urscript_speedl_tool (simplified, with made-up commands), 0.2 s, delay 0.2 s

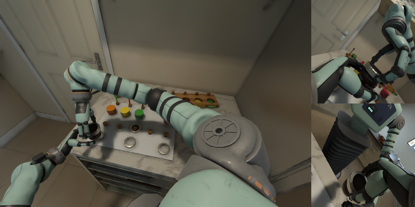R -233 404 285, 0 100 0, 7 0 -100, 51, tips 14 5 105, 18 69 105, 4 69 105. L -238 440 286, 95 3 30, 30 0 -95, 68, tips 13 1 104, 18 -80 105, 4 -80 105. Base. Head -48 41. Camera 588, 2 68 73, 100 -3 0

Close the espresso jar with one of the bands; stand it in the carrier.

right: speedl(in_tool([-0.003, 0.001, 0.000, 0.00, 0.00, 0.00]), a=5)
right: rq_move(140)
right: set_thumb([0.000, 0.000, 0.000])
right: set_index([0.000, 0.000, 0.000])
right: set_middle([0.000, 0.000, 0.000])
left: speedl(in_tool([0.001, 0.003, -0.002, 0.00, 0.00, 0.00]), a=5)
left: rq_move(39)
left: set_thumb([0.000, 0.000, 0.000])
left: set_index([0.000, 0.000, 0.000])
left: set_middle([0.000, 0.000, 0.000])
set_base([0.000, 0.000, 0.00])
set_head([0.00, 0.00])
